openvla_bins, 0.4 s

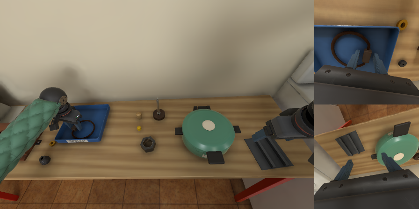R 350 99 434, 7 45 89, -100 4 6, 85. L -409 111 713, -4 65 76, -98 -19 11, 40. Camera 601, -7 -66 -74

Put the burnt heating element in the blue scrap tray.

128 128 128 128 128 128 197 127 121 120 128 128 128 93
